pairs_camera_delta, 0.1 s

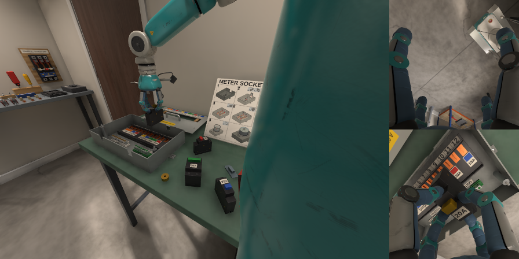R -165 -87 523, 0 87 50, -49 43 -76, 40, tips 0 -26 122, 15 0 122, 0 27 121, -15 0 122. L -470 -33 -101, 0 87 50, 50 -43 75, 126, tips 0 73 123, 73 0 123, 0 -73 123, -73 0 123. Base. Head -60 30. Camera 368, 0 -87 -50

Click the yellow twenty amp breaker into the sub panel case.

R: position x=+1 y=-1 z=-1 rotation rx=+0.1 ry=+0.0 rz=+0.1 grip=-15 thumb thumb_x=+0 thumb_y=+39 thumb_z=-30 index index_x=-45 index_y=+0 index_z=-56 middle middle_x=+0 middle_y=-49 middle_z=-46 ring ring_x=+46 ring_y=+0 ring_z=-57 | L: position x=+2 y=+0 z=-1 rotation rx=+0.1 ry=-0.1 rz=+0.1 thumb thumb_x=+0 thumb_y=+0 thumb_z=+0 | base forward=+49 left=+0 turn_left=+0.0
